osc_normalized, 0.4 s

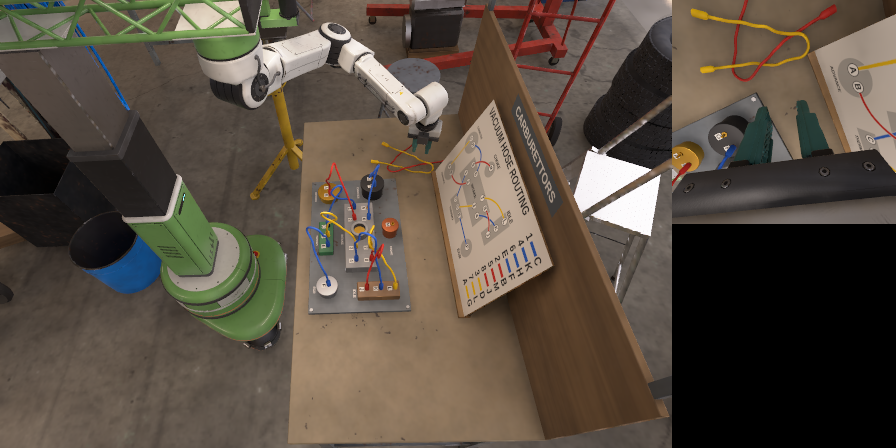R 814 117 185, 2 15 -99, 97 -25 -2, 30. Base. Camera 593 -786 1125, -5 55 -84, 100 0 -7

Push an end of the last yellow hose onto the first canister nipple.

[-0.056, 0.321, -0.069, 0.160, 0.011, 0.422, 0.36, 0.000, 0.000, 0.000]
